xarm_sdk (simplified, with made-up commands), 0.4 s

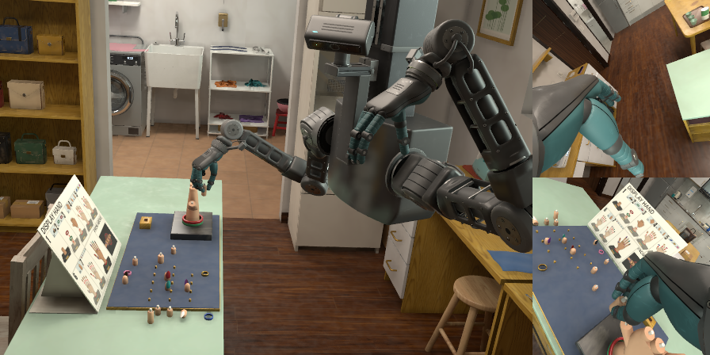R 302 -538 230, 1 1 -100, 99 12 1, 11, tips 15 33 124, 24 57 126, 7 60 125, -10 42 59. L 338 408 672, 0 0 -100, -100 0 0, 96, tips 15 12 123, 21 -106 124, 4 -106 125, -13 -107 122. Base. Camera 980 1189 980, -44 -83 -35, -89 45 7
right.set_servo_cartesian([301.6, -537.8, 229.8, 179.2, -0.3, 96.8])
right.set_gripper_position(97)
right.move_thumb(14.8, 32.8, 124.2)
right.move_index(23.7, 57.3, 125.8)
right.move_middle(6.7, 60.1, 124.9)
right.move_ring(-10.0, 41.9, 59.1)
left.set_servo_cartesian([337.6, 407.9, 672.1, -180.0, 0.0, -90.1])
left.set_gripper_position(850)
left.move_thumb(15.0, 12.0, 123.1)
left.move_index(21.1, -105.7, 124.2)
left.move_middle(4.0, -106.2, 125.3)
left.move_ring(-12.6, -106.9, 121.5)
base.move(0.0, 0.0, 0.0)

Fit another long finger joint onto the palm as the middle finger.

right.set_servo_cartesian([299.6, -631.8, 261.0, 179.4, 0.0, 73.1])
right.set_gripper_position(0)
right.move_thumb(15.0, 35.8, 123.2)
right.move_index(23.1, 55.2, 125.2)
right.move_middle(6.7, 59.1, 124.9)
right.move_ring(-10.0, 41.0, 60.2)
left.set_servo_cartesian([337.9, 408.0, 672.0, -180.0, 0.0, -90.1])
base.move(-0.1, -0.1, 0.0)
